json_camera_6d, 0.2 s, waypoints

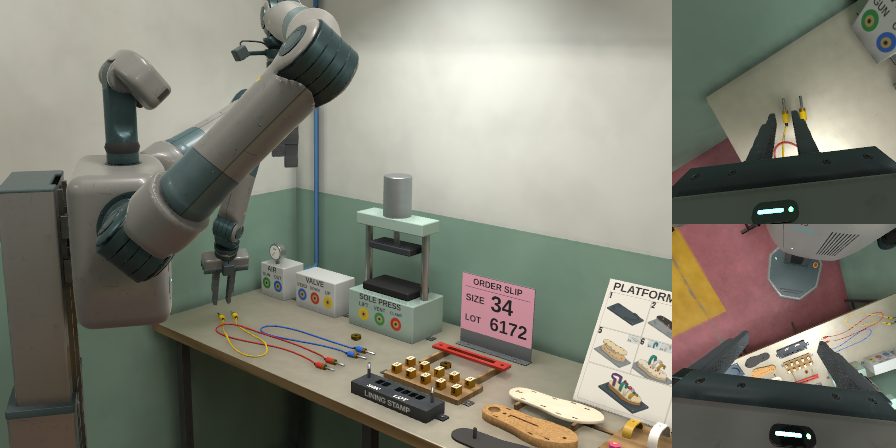R -100 -133 1526, 0 97 23, -25 -23 94, 128. L -339 222 2326, -15 82 55, 92 -8 37, 29. Base. Camera 832, 0 -97 -23
{"right": {"position": [-0.100, -0.133, 1.526], "rotation": [-0.969, 0.053, -0.240, -0.246, -0.228, 0.942], "gripper": 0.128}, "left": {"position": [-0.339, 0.222, 2.326], "rotation": [-0.350, -0.569, 0.744, 0.924, -0.080, 0.373], "gripper": 0.029}, "base": [0.000, 0.000, 0.000]}

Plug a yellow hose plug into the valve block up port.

{"right": {"position": [-0.100, -0.133, 1.525], "rotation": [-0.969, 0.053, -0.240, -0.246, -0.227, 0.942], "gripper": 0.128}, "left": {"position": [-0.341, 0.237, 2.331], "rotation": [-0.350, -0.570, 0.743, 0.925, -0.084, 0.371], "gripper": 0.029}, "base": [0.000, 0.000, 0.000]}
